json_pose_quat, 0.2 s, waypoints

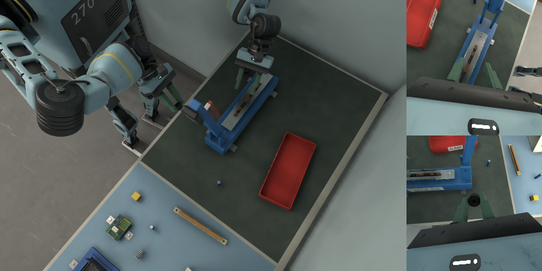R 428 -97 176, 69 -12 -71, 2 -98 18, 26. L 576 91 137, 9 -62 -78, -99 -15 0, 45. Base. Camera 778 -431 1055, -23 30 -92, 84 53 -4
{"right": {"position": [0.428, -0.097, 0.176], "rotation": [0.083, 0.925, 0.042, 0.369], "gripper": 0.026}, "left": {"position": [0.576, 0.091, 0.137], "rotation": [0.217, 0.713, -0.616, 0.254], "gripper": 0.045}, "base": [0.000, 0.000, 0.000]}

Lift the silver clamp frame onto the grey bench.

{"right": {"gripper": 0.000}, "left": {"position": [0.587, 0.103, 0.130], "rotation": [0.253, 0.663, -0.656, 0.257]}}
